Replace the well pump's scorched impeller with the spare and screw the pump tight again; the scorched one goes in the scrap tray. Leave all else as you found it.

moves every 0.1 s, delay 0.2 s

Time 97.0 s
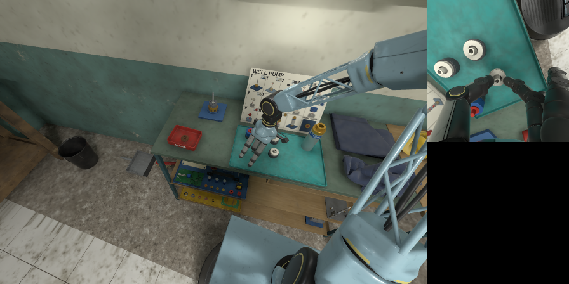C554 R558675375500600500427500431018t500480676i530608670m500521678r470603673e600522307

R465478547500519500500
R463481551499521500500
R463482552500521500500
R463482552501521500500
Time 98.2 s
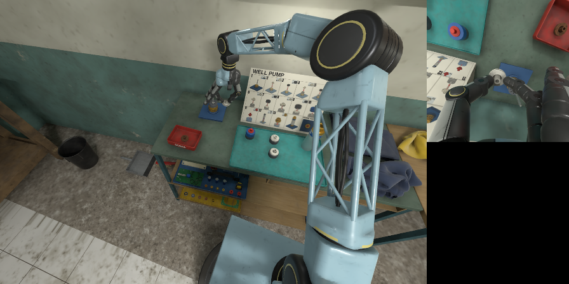C554 R518648431500600500400500503018t500480676i530606672m500521678r470601674e568539335

R472488540501510500500
R479499530501506499500
R486509520
R493514511
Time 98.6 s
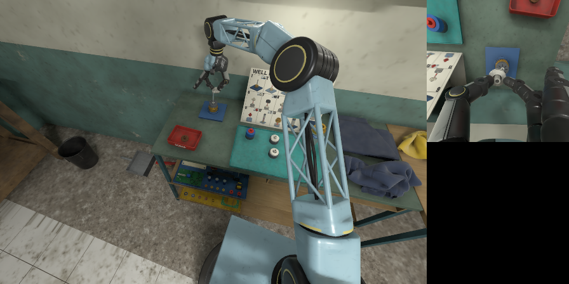C554 R503641451500600499403500526018t500480676i530606672m500521678r470601674e554554347

R499512505501500500500
R501507501
hold
hold
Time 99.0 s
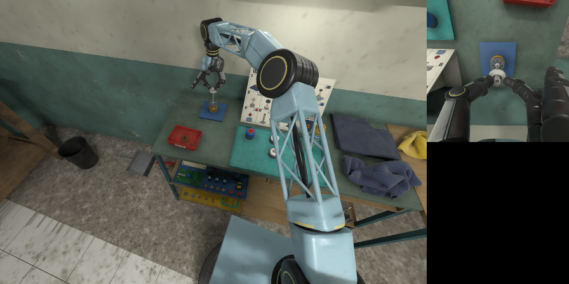C554 R500646455500600500404500528018t500480676i530606672m500521678r470601674e548563351

hold
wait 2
R500501500
R500502499
R500504499
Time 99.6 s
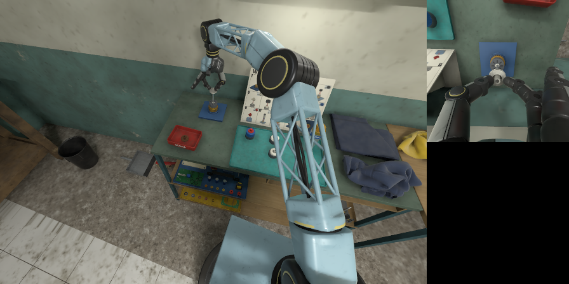C554 R500646455500600500404500527018t500480676i530606672m500521678r470601674e548562351

R500504500
R500505500
R500506500
hold
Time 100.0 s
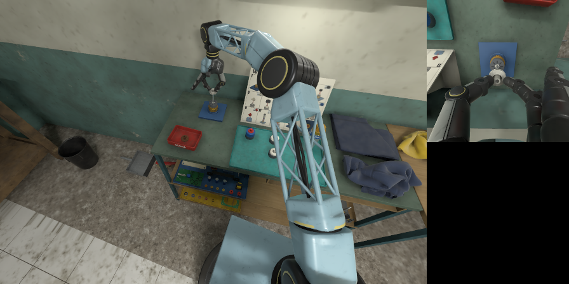C554 R500648455500600500404500527018t500480676i530606672m500521678r470601674e548563351

R501502500
hold
hold
R500507500
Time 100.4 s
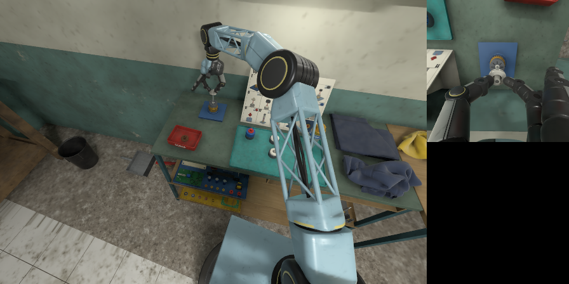C554 R500649455500600500404500527018t500480676i530606672m500521678r470601674e548563351

R500515500
R500523500
R501526500
R501526500
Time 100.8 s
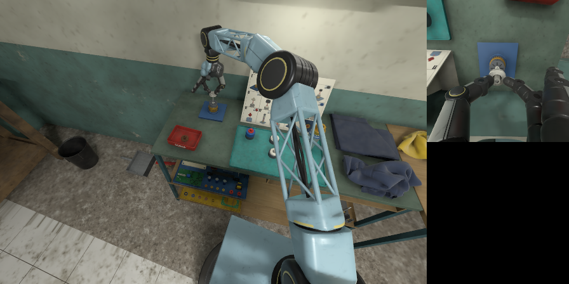C554 R500652455500600500404500527018t500480676i530606672m500521678r470601674e548564352

R500524500
R500519500
R500513500
hold
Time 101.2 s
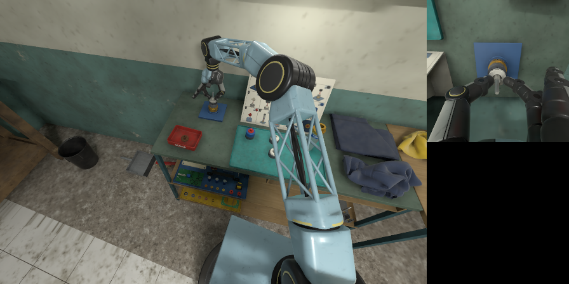C554 R500663455500600500404500527018t500480676i530606672m500521678r470601674e548567353

hold
hold
R501500500i500502498r500506497
R501501500t500501498i500505496m500494497
Rt500487500i500515489m500508499r500512492
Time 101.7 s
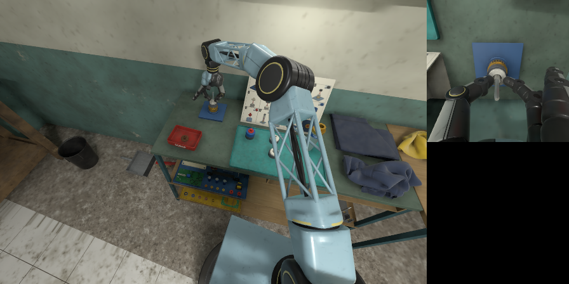C554 R500666455500600500404500527018t500480676i530606672m500521678r470601674e549568354

Rt500479500i500515489m500518500r500515489
Rm500521500
Rt500483500i500506495m500514501
Rt500492500i500507493m500506500r500508493
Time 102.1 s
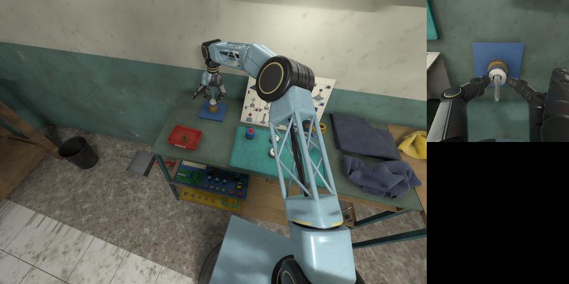C554 R500666455500600500404500527031t500472676i530614666m500527677r470612667e549568354

hold
Ri500505496m500501500
Rt500492502i500498502m500508502r500497502
Rt500477505i500485512m500524504r500486511
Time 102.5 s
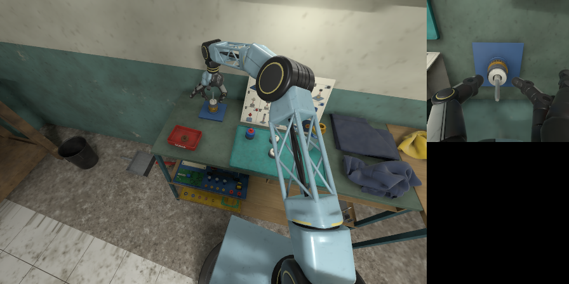C554 R500666455500600500404500527059t500458676i530623658m500540678r470623658e549568354

Rt500459502i500473518m500534502r500475516
Rt500457498i500478514m500541498r500473516
Rt500471496i500488506m500529496r500478511
Rt500486497i500498500m500518497r500488506
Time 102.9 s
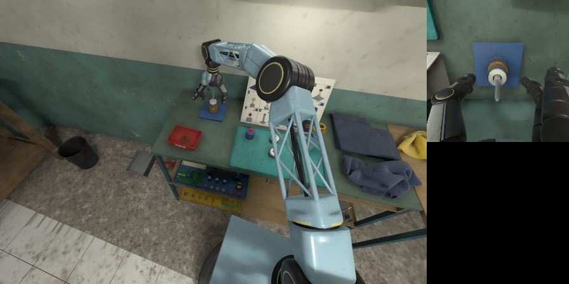C554 R500666455500600500404500527098t500439680i530608670m500561682r470612667e549568354

Rt500492497
Rt500493498i500504497
Rt500498499i500499498m500498500r500497501
Rt500504500i500495498m500494500r500494500
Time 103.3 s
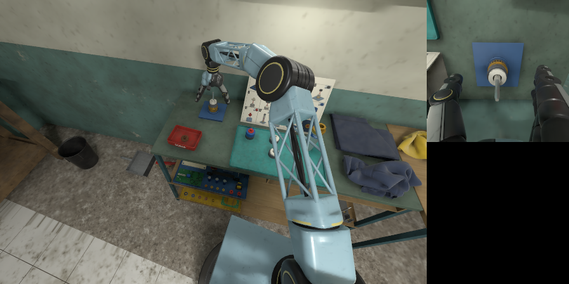C554 R500666455500600500404500527152t500411677i530590680m500591678r470591678e549568354

Rt500509500i500492498m500491500r500491500
Rt500510499i500492497m500490499r500490499
Rt500510499i500492498m500490499r500490499
Rt500509499i500491499m500490499r500490499
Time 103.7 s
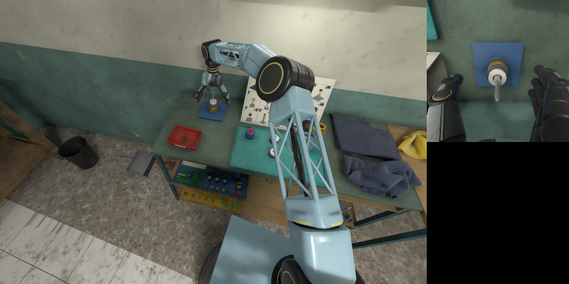C554 R500666455500600500404500527146t500414677i530583679m500583679r470583679e549568354

Rt500507500i500491500m500490500r500489500
Rt500506500i500490500m500489500r500489500
Rt500507500i500489500m500489500r500489500
Rt500507500i500488500m500488500r500489500
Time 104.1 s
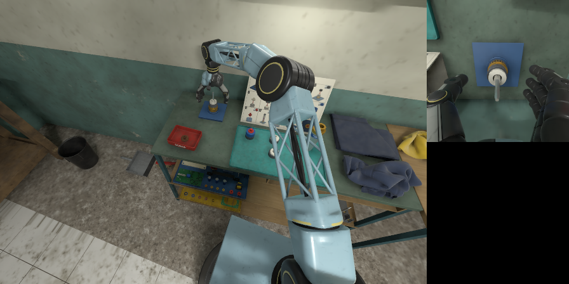C554 R500666455500600500404500527123t500424676i530572678m500571678r470570678e549568354

Rt500508499i500488500m500488500r500488500
Rt500508499i500488500m500488500r500488500
Rt500509499i500488500m500488500r500488500
Rt500509500i500488500m500488500r500488500
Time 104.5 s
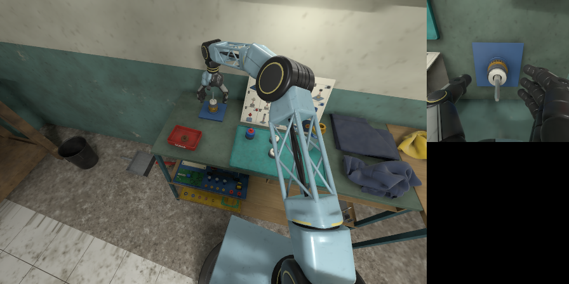C554 R500666455500600500404500527104t500431676i530560678m500558678r470559678e549568354

Rt500510500i500488500m500489500r500489500
Rt500511500i500495500m500495500r500495500
Rt500511500i500495500m500496500r500496500
Rt500511500
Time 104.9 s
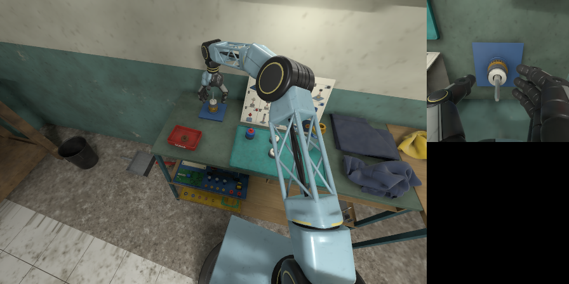C554 R500666455500600500404500527078t500442676i530544678m500543678r470543678e549568354

Rt500511500
Rt500502500i500498500m500498500r500498500
Rt500501500i500499500m500499500r500499500
Rt500502500
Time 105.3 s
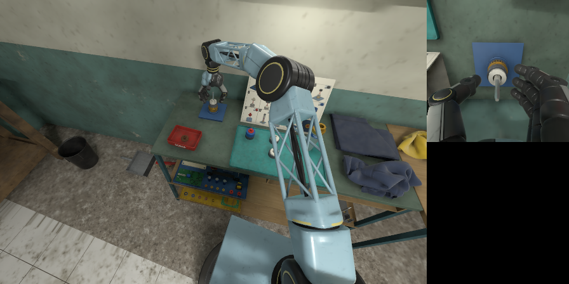C554 R500666455500600500404500527064t500454676i530541678m500541678r470541678e549568354

Rt500502500
Rt500505500i500498500m500498500r500498500
Rt500502500i500499500m500500501r500500501
Rt500502500m500499500r500499500
Ri500501500m500501500r500501500
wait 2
R500491500t500497500i500504500m500504500r500504500
R500481500t500495500i500505500m500505500r500505500
R500466499
R500457499t500497500
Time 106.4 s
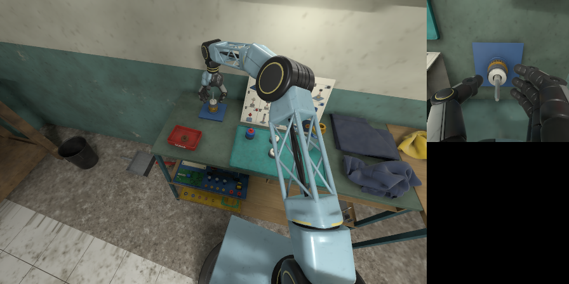C554 R500666455500600500404500527061t500457676i530541678m500541678r470541678e549568354

R502454498
R505459494e507483491
R515474485
R525488476
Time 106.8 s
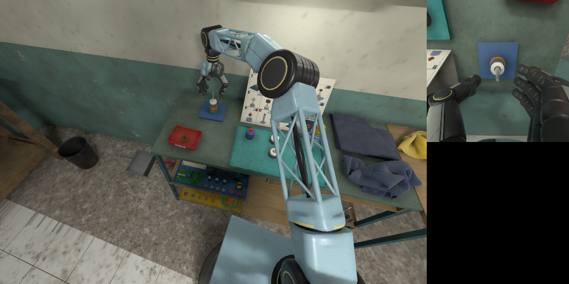C554 R500650455500600501404500527069t500453676i530545678m500545678r470545678e548562351

R534501466
R540506459
R545508454499499500500
R547508452
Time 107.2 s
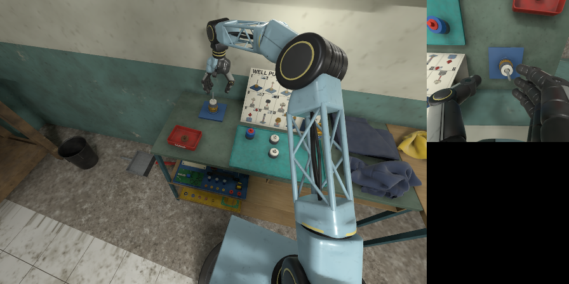C554 R509643446501600501404500527069t500453676i530545678m500545678r470545678e558549344

R547509452499499500500
R548509452
R548508451499499500500
R547509451
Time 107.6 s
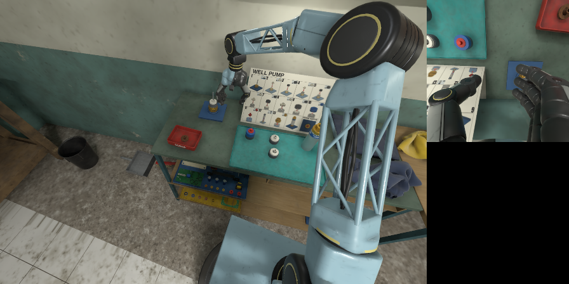C554 R527647427501600501403500526069t500453676i530545678m500545678r470545678e572533330

R547509452499499500500
R547509453e523480465
R548509452499499500500
R548509452
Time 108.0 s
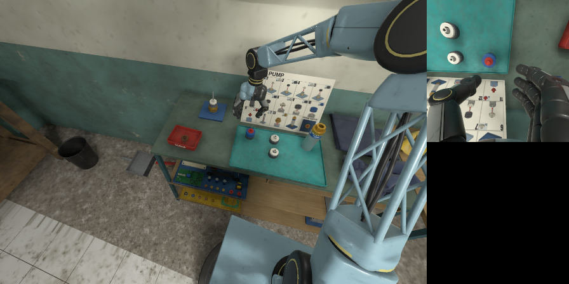C554 R547651408500600501403500525069t500453676i530545678m500545678r470545678e582521314

R546510452499499500500
R544513454
R538522461
R530531471
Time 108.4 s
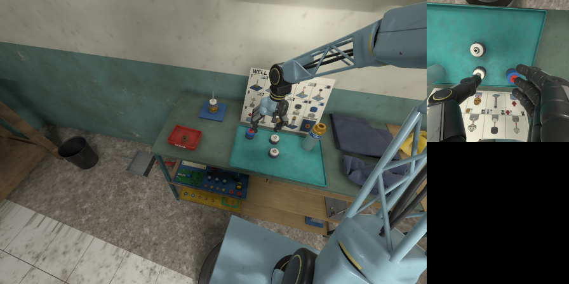C554 R566655388500600501403500523069t500453676i530545678m500545678r470545678e589514300

R518537482
R509536491
R503527497
R500518499
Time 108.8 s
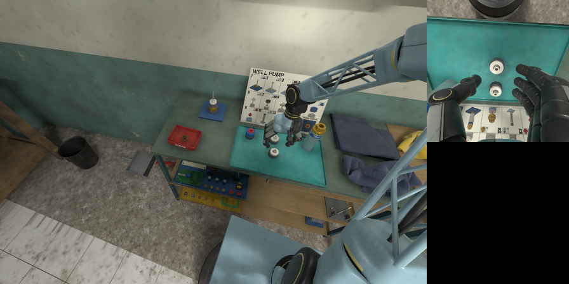C554 R578664376500600500403500523069t500453676i530545678m500545678r470545678e594514296

R499508500
R500503500
hold
hold
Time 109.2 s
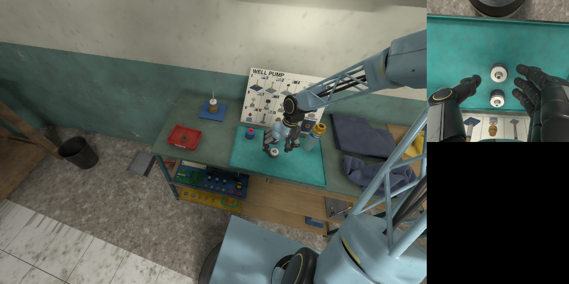C554 R579675375500600500403500523069t500453676i530545678m500545678r470545678e596517302

hold
R500506500t500503500i500497500m500497500r500497500
R500514500t500507500i500493500m500493500r500493500
R500522500t500510500i500490500m500490500r500490500
R499524500t500512500i500489500m500488500r500489500
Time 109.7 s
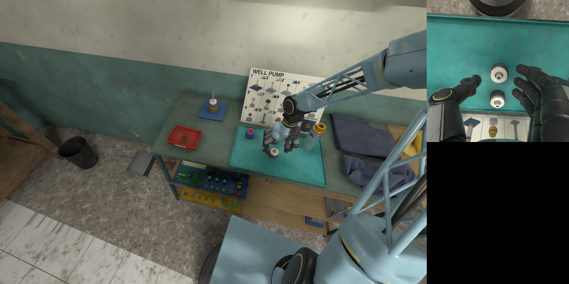C554 R579676375500600500403500523068t500453676i530544678m500544678r470544678e596517302

R500521500t500504500i500499500m500499500r500499500
R500514500t500503500i500499500m500498500r500498500
R500507500t500506499i500497499m500497499r500497499
Rm500495499r500495499
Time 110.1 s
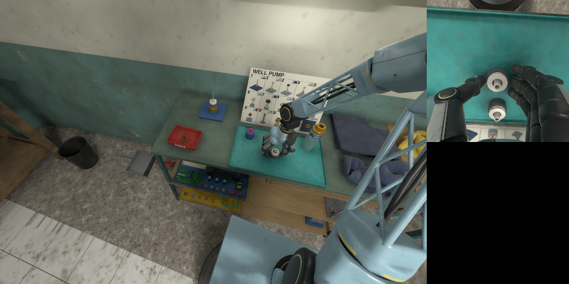C554 R579685375500600500403500523049t500463676i530536678m500535678r470535678e596522309

Rt500507498i500495499m500495499
Rt500506499i500496500m500494499r500496500
Rt500507499m500493499
Rt500507499i500497500m500492499r500497500
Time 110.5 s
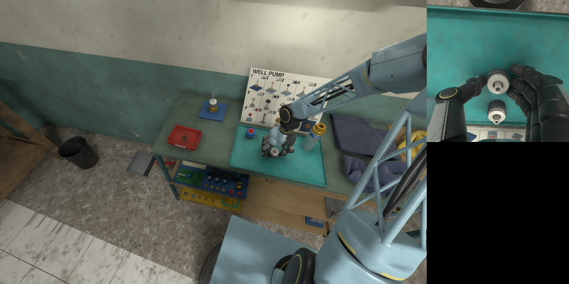C554 R579686375500600500403500523046t500466675i530532677m500535678r470532677e597523310

Rt500508499i500497500m500491499r500497500
Rm500490499
Ri500498500m500489499r500498500
Rt500508498i500498500r500498500
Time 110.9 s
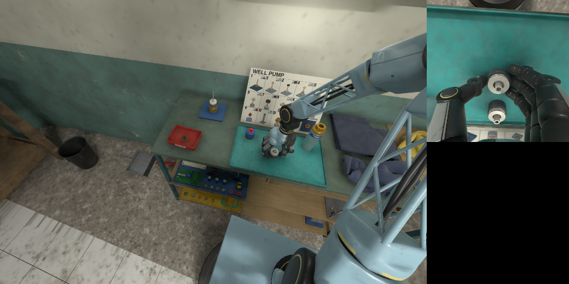C554 R579686375500600500403500523045t500467675i530529677m500536678r470528677e597523310

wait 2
R500494500t500507499m500490499
R500485500t500506499m500491499
R497473501t500505499i500501500r500501500
R493465503t500504499
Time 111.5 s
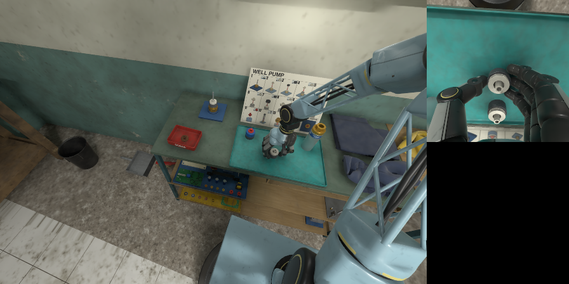C554 R579685375500600500403500523045t500467676i530526677m500536679r470526677e597522309

R483465509i500502500m500491498r500502500
R472471515t500503499
R460478523
R452482530t500504499m500490498
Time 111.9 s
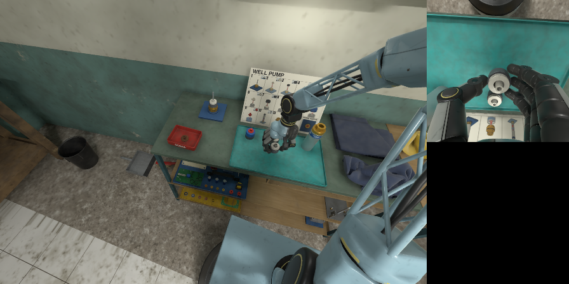C554 R576673377500600501403500523045t500467676i530527677m500536679r470527677e594516302

R448483535t500506499i500499500m500490498r500499500
R449484538t500508498m500489498
R451483541i500498500r500498500
R453483544
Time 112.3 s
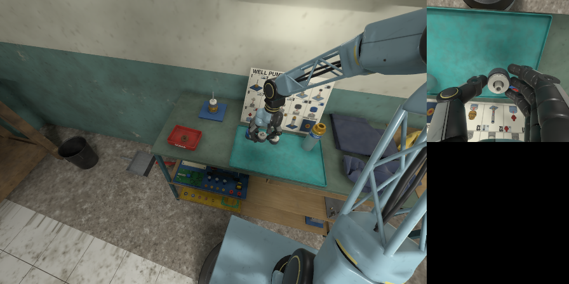C554 R558665388501600500403501523045t500466676i530528677m500535679r470528677e586517307

R456483547
R458483548t500506499m500491498
R460483550i500501500r500501500e484524531
R461483551t500505499
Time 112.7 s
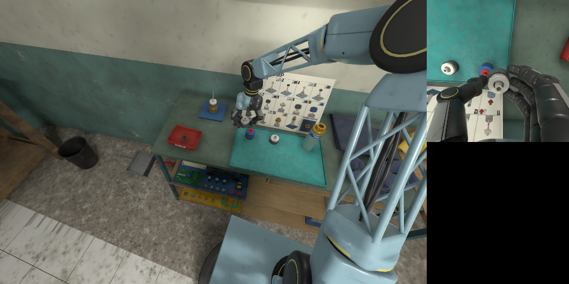C554 R541659403501600500403501523045t500467676i530526677m500535679r470526677e578524318

R462484552501501501500
R462483552
R463483551m500490498
R465484549
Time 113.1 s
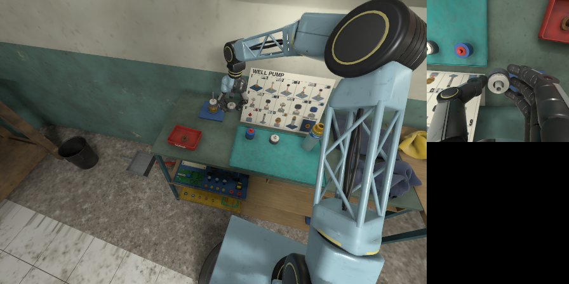C554 R522651426500600499403500524045t500467676i530527677m500535679r470527677e570535331

R468487544
R472490538
R479499529
R486509521
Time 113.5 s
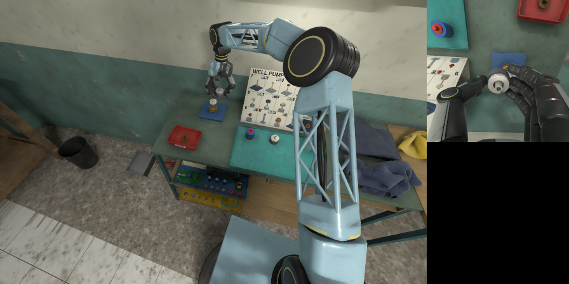C554 R508644445500600499403500524045t500467676i530527677m500535679r470527677e557550344

R493514511
R497512505
R500507501
hold
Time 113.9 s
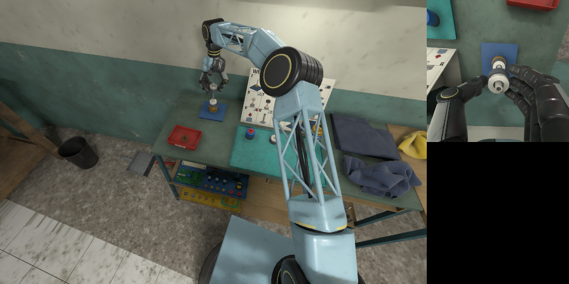C554 R501647454500600499403500524045t500467676i530527677m500535679r470527677e549561350

hold
hold
hold
hold
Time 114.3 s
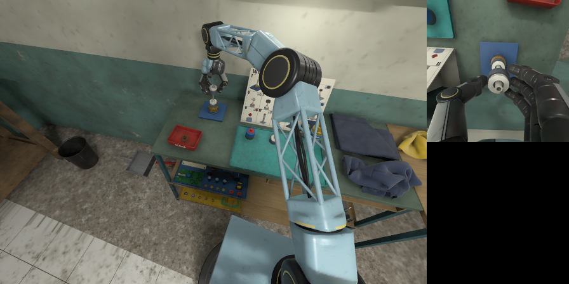C554 R501648455500600500403500524045t500467676i530527677m500535679r470527677e549562351

R500506500
R500513500500501500500
R500520500
R500521500
R500521499
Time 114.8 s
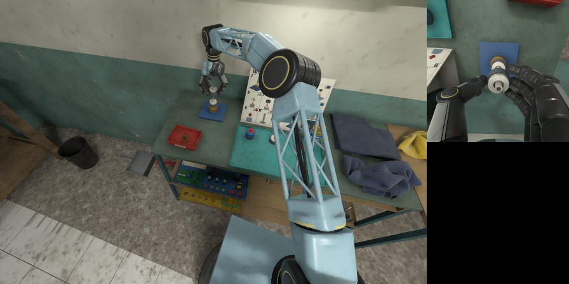C554 R501652455500600500403500525045t500467676i530527677m500535679r470527677e549563351

R501521500
R501521500
R501520500
R500516500
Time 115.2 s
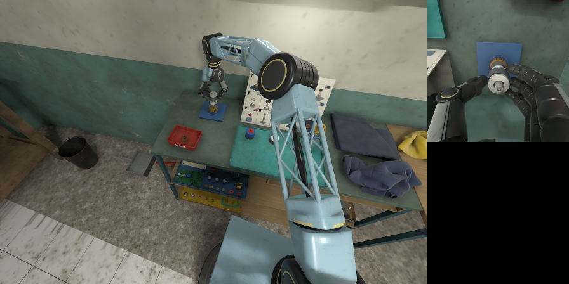C554 R501660455500600500403500525045t500467676i530527677m500535679r470527677e549565353

R500512500
R500506500
hold
hold
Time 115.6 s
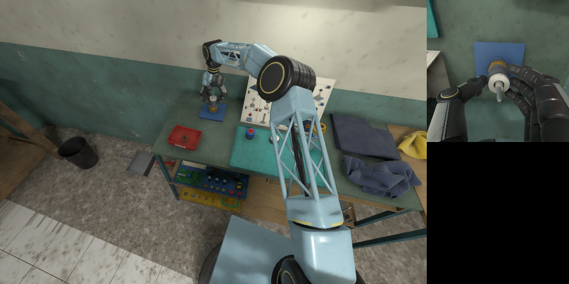C554 R501667455500600500403500525045t500467676i530527677m500535679r470527677e549568354

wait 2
R500501500t500502500m500495499
Rt500499500m500499500
Ri500501500m500501500r500501500
hold
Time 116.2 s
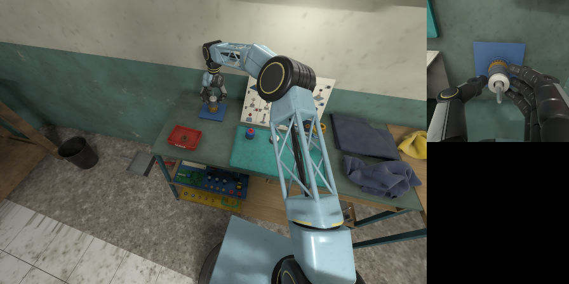C554 R501668455500600500403500525046t500466676i530527677m500535679r470527677e549568354

Rt500499500i500502500m500501500r500502500
Ri500502500m500502500r500502500
Rt500495500i500506500m500505500r500506500
Rt500492499i500511500m500508499r500511500
Rt500489500i500514501m500509500r500514501
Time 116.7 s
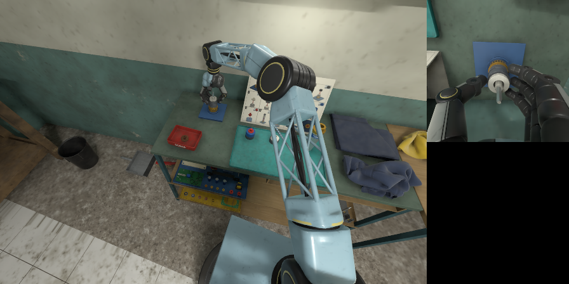C554 R501668455500600500403500525049t500465676i530529677m500537679r470529677e549568354

Rt500491500i500512501m500507500r500513501
Rm500503499
Ri500504500m500500499r500504500
R501496499t500498500
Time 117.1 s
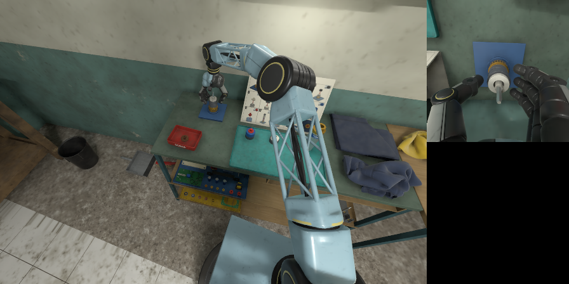C554 R501668455500600500403500525067t500456676i530542678m500546679r470542678e549568354

R501487499
R500474500
R500460500e501488494
R501453498e501485493
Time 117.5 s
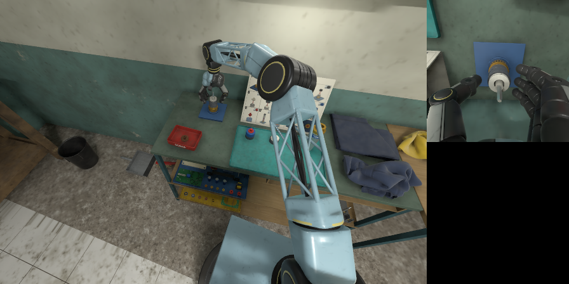C554 R501667455500600500403500525070t500453676i530545678m500546678r470545678e550567353

R504452497e502483491
R509463490e508478489
R517480481
R527494470
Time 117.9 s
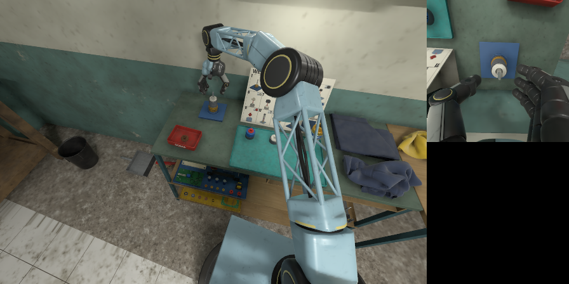C554 R501648455500600501403500525070t500453676i530546678m500546678r470545678e550561350

R535502462
R541507456
R546509453499499500500
R550510453
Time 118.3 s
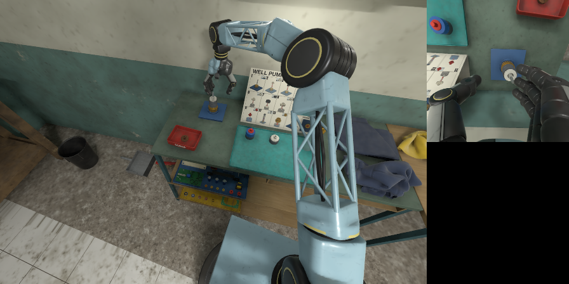C554 R511644444500600501403500525070t500453676i530546678m500546678r470545678e560547342

R553510454
R555510457
R557510460e532478469
R559511463
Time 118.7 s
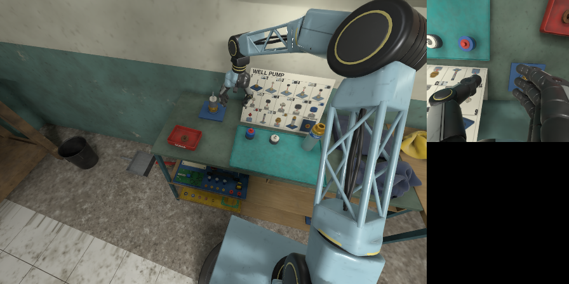C554 R531648425500600501403500524070t500452676i530546678m500546678r470545678e574531328

R562511467499499500500
R562511469
R563511472
R560515475
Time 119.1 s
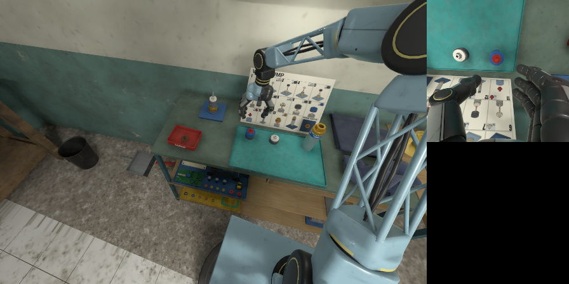C554 R555653410500600501403500524070t500452676i530546678m500546678r470545678e586523315

R551524479
R537534484
R521538491
R510535496
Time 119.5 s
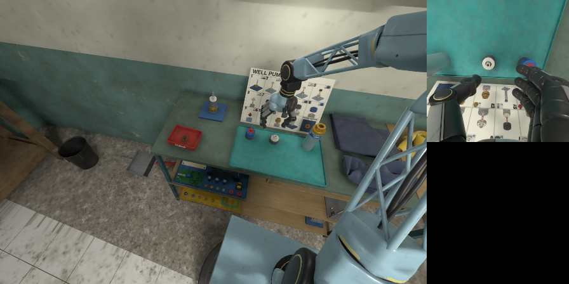C554 R576657401500600501403499523070t500452676i530546678m500546678r470545678e596521308

R502526499
R501516500
R500507500
hold
